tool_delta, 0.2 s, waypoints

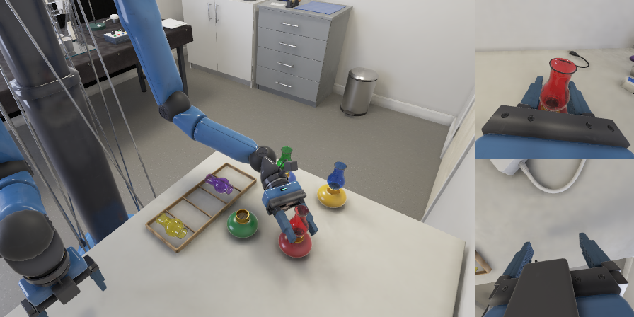R -324 601 274, 0 100 0, -65 0 -76, 94. L 150 578 425, 37 25 -89, -92 0 -38, 47. Base. Camera 654, 0 64 77, 100 0 0

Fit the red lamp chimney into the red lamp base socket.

R500500500 L494500502499500500490 B500499500
